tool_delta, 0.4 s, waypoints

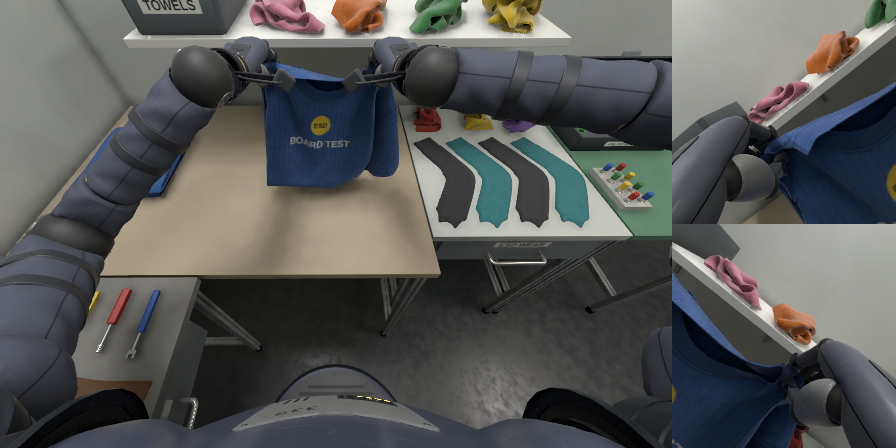R 83 269 547, -9 83 55, -13 -56 82, 0, tips 17 65 112, 24 75 129, 4 68 125, -13 72 122, -27 74 109. L -137 269 548, 7 83 56, -10 56 -82, 0, tips 20 -65 112, 24 -82 128, 3 -75 127, -13 -72 122, -28 -74 109. Base. Head 0 54. Camera 597, 0 81 58, 100 0 0

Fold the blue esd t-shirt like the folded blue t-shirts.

R499500500500500500500t502506496i498486498r500501500l500500500 L500500500500500500501t500491493i498514499m500507498r500500500l501500500 B500500501
